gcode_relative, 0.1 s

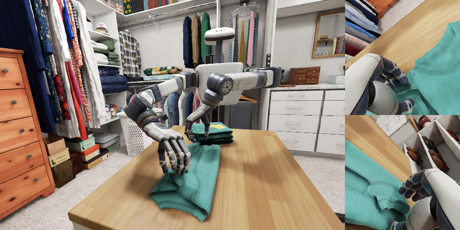R 776 -292 44, 37 11 -92, 51 81 30, 51, tips 15 14 124, 21 79 125, 4 80 126, -12 80 121, -27 82 109. L 568 -197 50, 9 13 -99, 14 98 14, 28, tips 15 -26 124, 21 -69 126, 4 -69 125, -12 -68 121, -28 -71 109. Base. Camera 1159 -267 282, -97 -6 -22, -5 100 -5

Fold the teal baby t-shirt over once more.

T1 G91 G1 X0.3 Y0.2 Z-1.4
T2 G91 G1 X0.4 Y2.4 Z7.1 A-0.5 B0.1 C0.4 S28.1
